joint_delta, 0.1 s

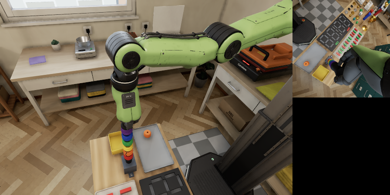R joints 75 -4 27 -99 -86, 682 -160 423, 3 -59 -81, 3 81 -58, 35, tips 17 20 125, 24 69 125, 6 71 125, -10 43 55. Torso joints 927. Base. Camera 772 172 815, -31 -65 -69, -92 38 5

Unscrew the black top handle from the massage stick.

R486498528446228485t496515496i500498500m500495499r500500500 B500500500
